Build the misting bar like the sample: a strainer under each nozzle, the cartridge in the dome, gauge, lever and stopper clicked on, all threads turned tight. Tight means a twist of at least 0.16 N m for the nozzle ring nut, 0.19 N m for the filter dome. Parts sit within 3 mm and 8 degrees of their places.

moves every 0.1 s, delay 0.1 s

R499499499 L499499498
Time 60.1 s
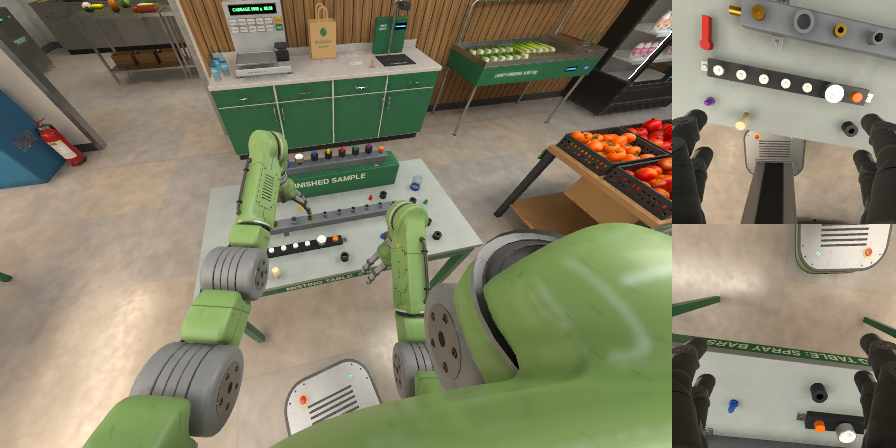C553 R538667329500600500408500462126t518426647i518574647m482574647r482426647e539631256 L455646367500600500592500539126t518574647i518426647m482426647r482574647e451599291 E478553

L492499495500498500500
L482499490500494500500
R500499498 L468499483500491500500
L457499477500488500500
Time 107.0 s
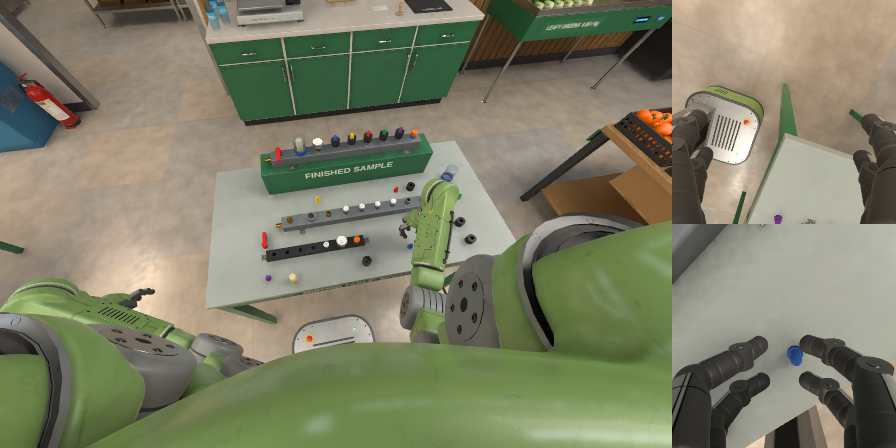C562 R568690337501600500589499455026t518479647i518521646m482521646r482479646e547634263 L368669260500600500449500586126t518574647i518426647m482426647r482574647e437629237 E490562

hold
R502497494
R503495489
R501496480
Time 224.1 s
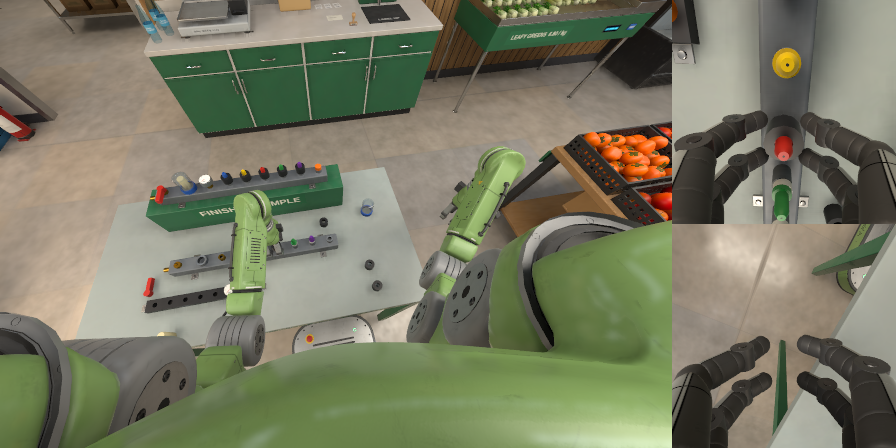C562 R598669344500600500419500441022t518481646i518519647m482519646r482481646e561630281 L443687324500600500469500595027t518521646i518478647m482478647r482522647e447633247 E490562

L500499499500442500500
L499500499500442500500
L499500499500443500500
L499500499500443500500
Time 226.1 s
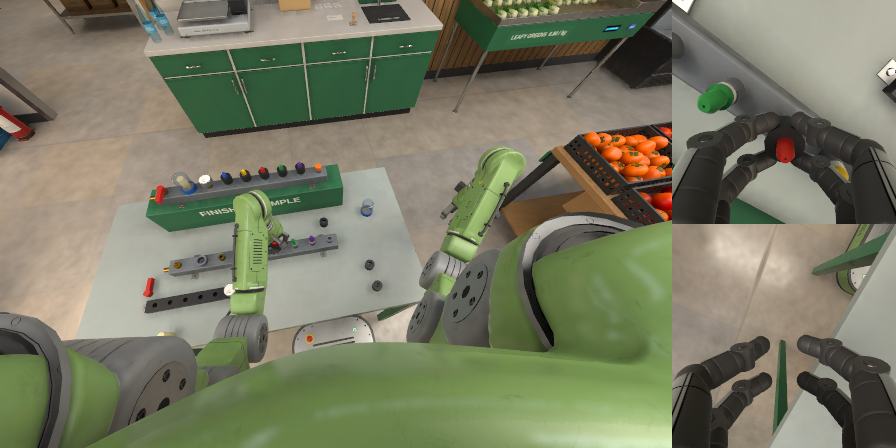C563 R598669344500600500419500441022t518481646i518519647m482519646r482481646e561629280 L443687324500600500425500434008t519513645i518488645m482487645r482513645e447640248 E490562

L499498499500553500500t499489495i500518491m500518492
L499498499500553500500r500482491
L499498499501554499500i500518492r500482492
L499498499501554499500t500490496i500517492m500517492
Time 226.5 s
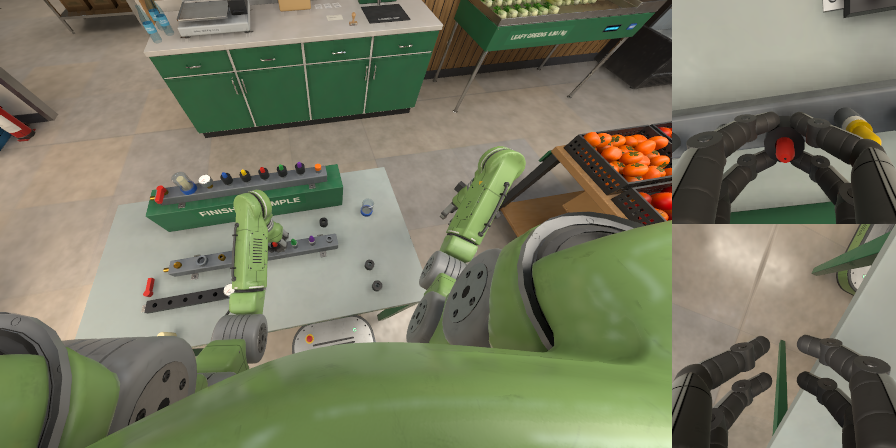C563 R598669344500600500419500441022t518481646i518519647m482519646r482481646e561629280 L443687324500600499400500508008t519512645i518488645m482487645r482513645e446638248 E490562

L500498499500553500500r500483492
L500498499500553500500
L499498499500553500500
L499498499501554500500t499492496i500516493m500516493r500484493
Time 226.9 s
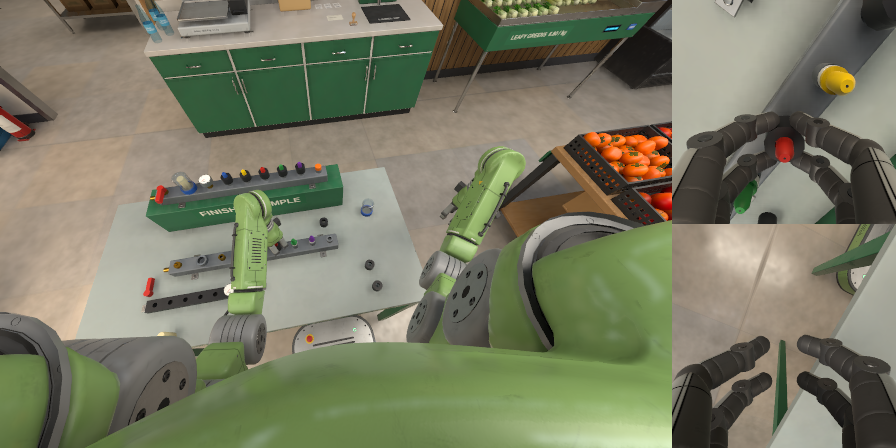C563 R598669344500600500419500441022t518481646i518519647m482519646r482481646e561629280 L443688324500600499445501583007t519511645i518488645m482487645r482513645e447635248 E490562

L500498499501547500500
L500498499500527500500t499493497i500515494m500514494r500485494
Lt499493497i500514494r500486494
Lt499496498i500509496m500509496r500490496
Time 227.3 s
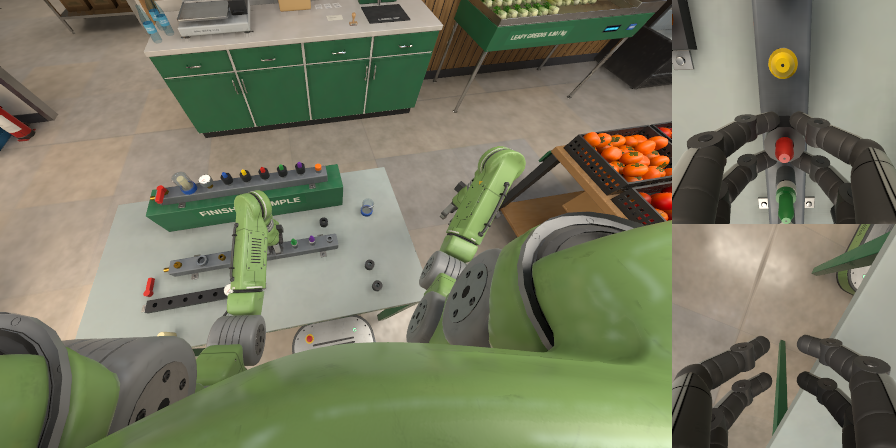C562 R598669344500600500419500441022t518481646i518519647m482519646r482481646e561629281 L443688324500600499486500599008t519512645i518488645m482487645r482513645e447634247 E490562

hold
L500498500500507500500
L500498499500528500500i500511496m500511496r500489496
L500498499501547500500t499494498i500513495m500513495r500488495
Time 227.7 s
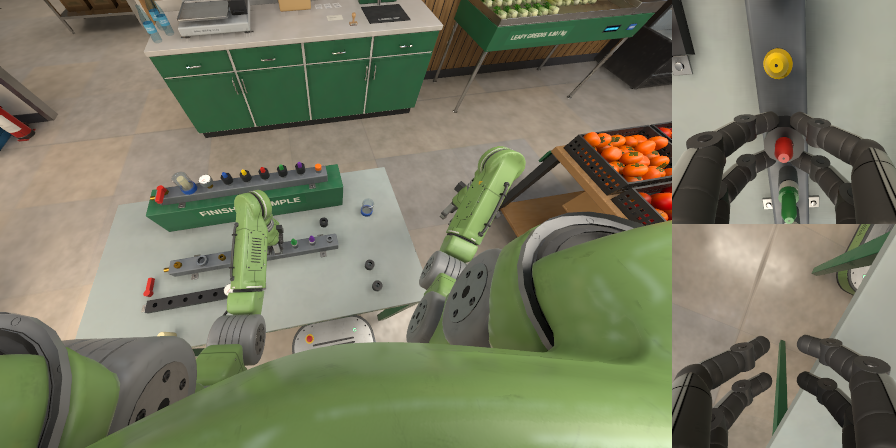C563 R598669344500600500419500441022t518481646i518519647m482519646r482481646e561629281 L443687324500600499505501600009t519513645i518488646m482486645r482513646e447634248 E490562

L500498499501555500500t499493497i500513494r500487494
L500498499500557500500t499492496i500515492m500516493r500484493
L500498499500557500500t500491496i500517492m500517492r500483492
L500498499500557500500t500494498i500512495m500512495r500487495
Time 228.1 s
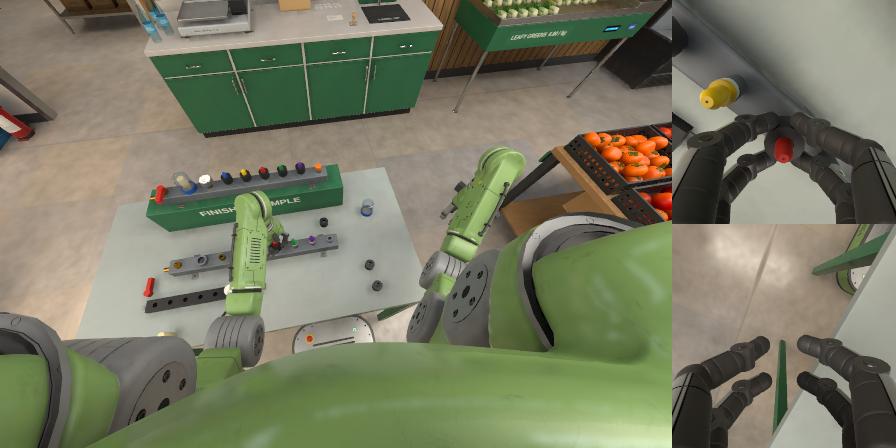C563 R598669344500600500419500441022t518481646i518519647m482519646r482481646e561629281 L443688324499600500571501571008t519512645i518488645m482487645r482513645e447632247 E490562

L500498499500556500500r500488495
L500498499500549500500t499493497i500514494m500513494r500485494
L500498500500529499500i500516493m500513494
Lt498496498i500515494m500511495r500485494
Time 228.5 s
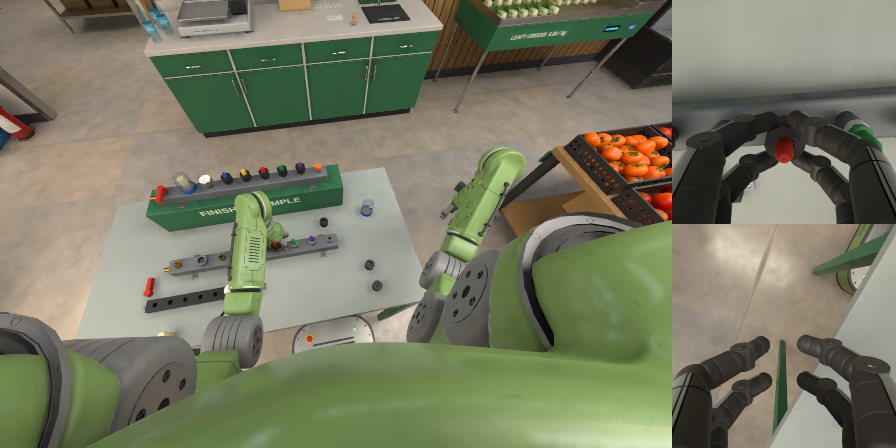C562 R598669344500600500419500441022t518481646i518519647m482519646r482481646e561630281 L443688324500600500600500502006t521509644i518487646m482490645r482514646e447629247 E490562

Lt497498499i500512495m500508496r500488495
Lt497499499i500510496m500506497r500490496
L501498500501506500500t497501500i500509497m500504498r500491497
L501498499501519500500i500508497r500492497
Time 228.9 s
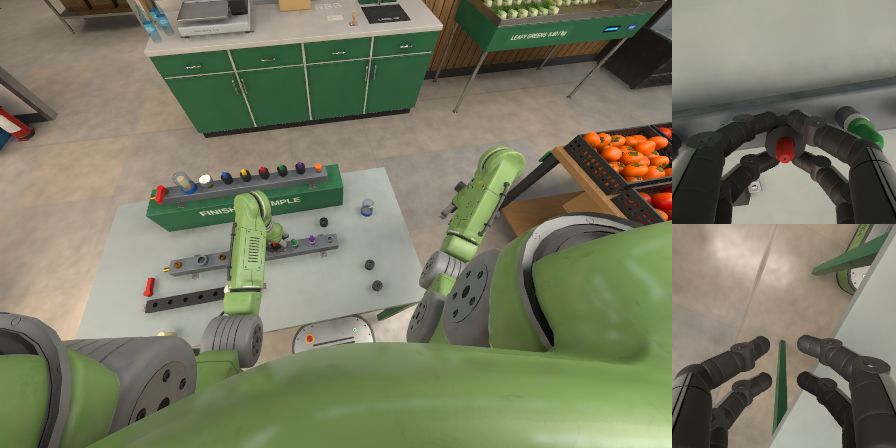C562 R598669344500600500419500441022t518481646i518519647m482519646r482481646e561630281 L443688324500600500600500500007t521510644i518486646m482490645r482515646e447629247 E490562

L501498500500527500500i500510496r500491496
L501498500500519500500t498499499i500511495m500504498
L501498500m500503498r500492497
Li500510496
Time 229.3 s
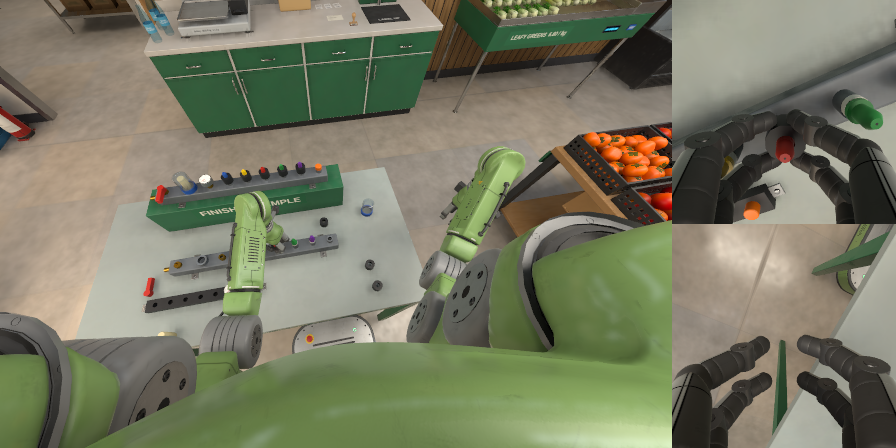C562 R598669344500600500419500441022t518481646i518519647m482519646r482481646e561630281 L443688324500600500597500474007t522509644i518486646m482492644r482513645e447628247 E490562

Lm500503498
Lm500502498
Lt498504501i500505498m500498500r500497499
Lt498509502i500497500m500491502r500504501
Lt498512503i500493501m500487503r500508502
Lt497513504i500493501m500486503r500509502
Lt498508502m500489502r500508501
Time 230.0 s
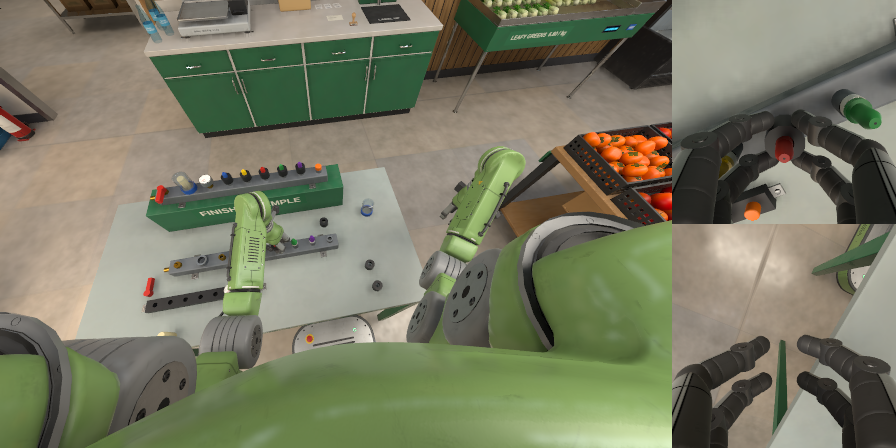C562 R598669344500600500419500441022t518481646i518519647m482519646r482481646e561630281 L443687324500600500596500473017t520516645i518483646m482486645r482516646e447628247 E490562

Lt499502500i500498500m500495500r500503500
Lm500499500
L499498498
L499492498m500502500
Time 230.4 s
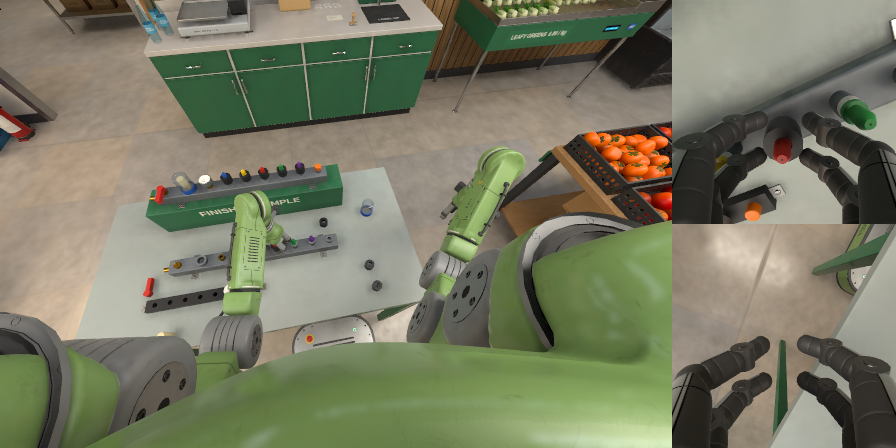C563 R598669344500600500419500441022t518481646i518519647m482519646r482481646e561630281 L443687324500600500596500473028t519522647i518478647m482477647r482522647e447628247 E490562

L499484499
L500477499
L503474501500498500500t500502500i500498500m500498500r500502500
L512475508500490500500
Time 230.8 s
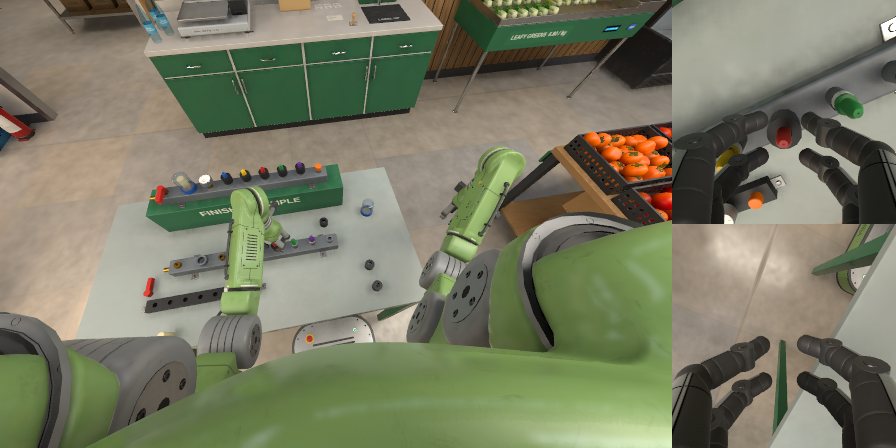C562 R598669344500600500419500441022t518481646i518519647m482519646r482481646e561630281 L443681324500600501596500473027t519522646i518478647m482479647r482522647e447626247 E490562

L522479516499480500500i500498500
L531488524499471500500
L538496528500466500500
Re500501500 L540499529500464500500e513495532
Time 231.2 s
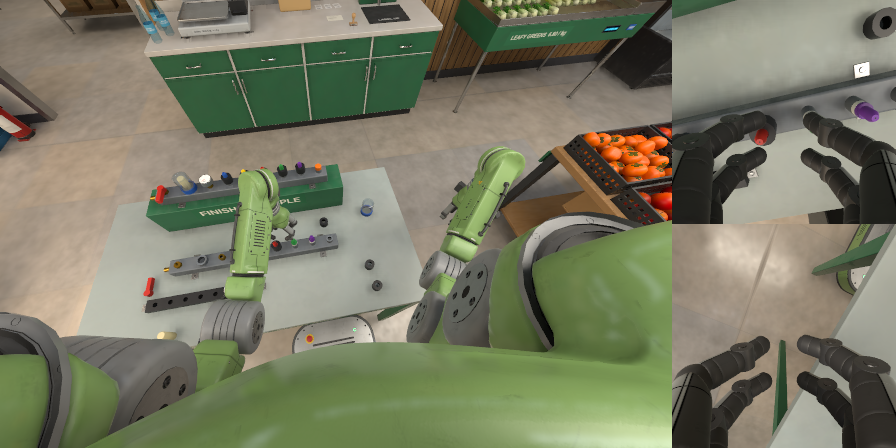C562 R598669344500600500419500441022t518481646i518519647m482519646r482481646e561630281 L452673331499600500600501500031t519524646i518476647m482476647r482524647e448624256 E490562

L541500529501463499500
L541503529501463499500
L539508528501464500500
L535517526501464500500
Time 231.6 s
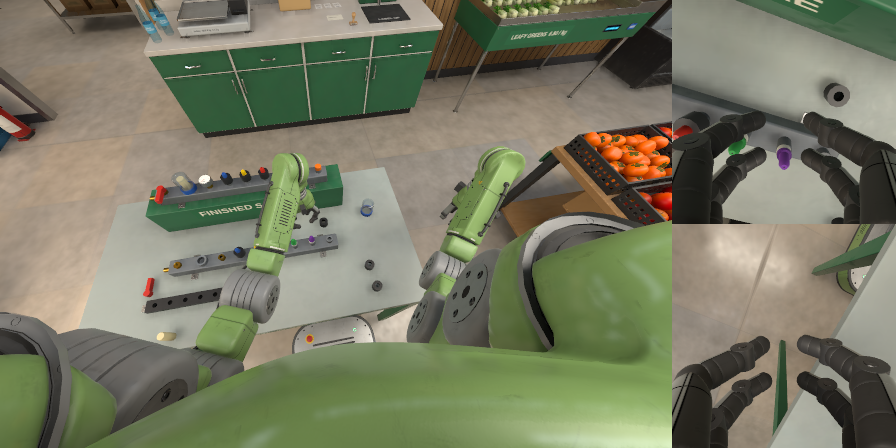C563 R598669344500600500419500441022t518481646i518519647m482519646r482481646e561630280 L470673344499600499585501553031t519524646i518476647m482476647r482524647e455622270 E490562

L529524522501464499500
L519527514501465499500
L510526507502470499500
L504521502502480499500
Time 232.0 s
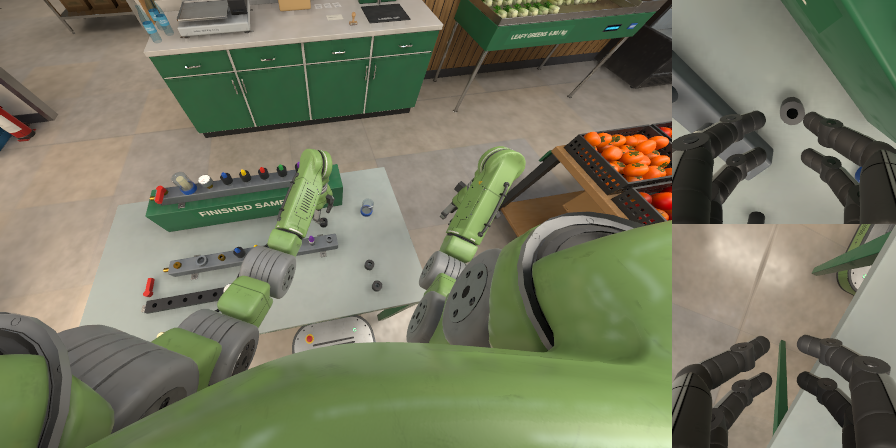C563 R597669344500600500419500441022t518481646i518519647m482519646r482481646e561630280 L483684354499600499540502592031t519524646i518476647m482476647r482524647e462623281 E490562

L500513499501490499500
L499506498
hold
hold
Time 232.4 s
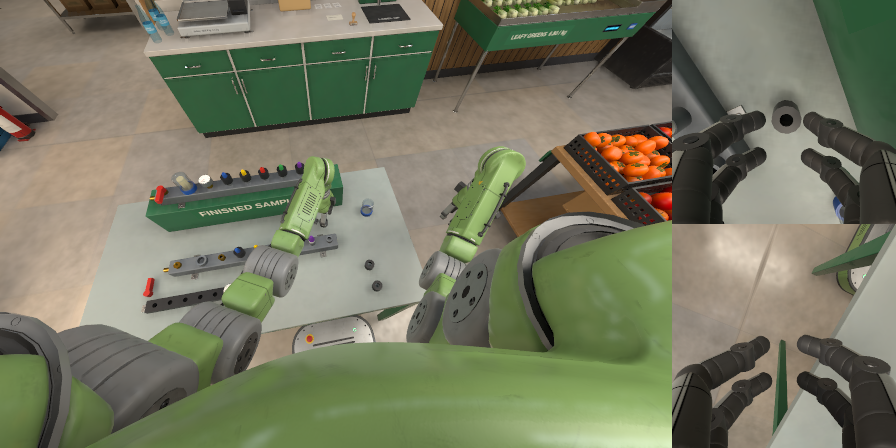C563 R597669344500600500419500441022t518481646i518519647m482519646r482481646e561630280 L484689355500600499527501596031t519524646i518476647m482476647r482524647e462624281 E490562

L498508501
L498516502
L498518500
L499516499501500500500
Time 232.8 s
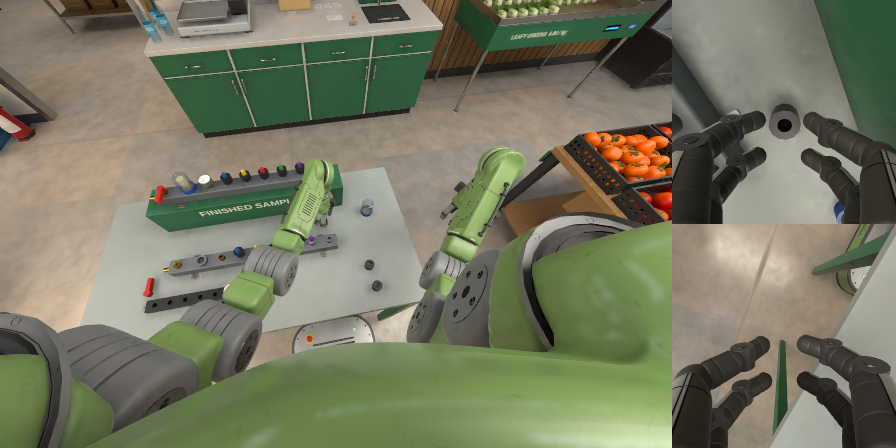C563 R597669344500600500419500441022t518481646i518519647m482519646r482481646e561630280 L484693356500600499527501596031t519524646i518476647m482476647r482524647e462624282 E490562

L499513499
L499509499t500498500i500503500m500504500r500497500
L499506498t500495500i500505500m500506500r500495500
L499504498r500495500
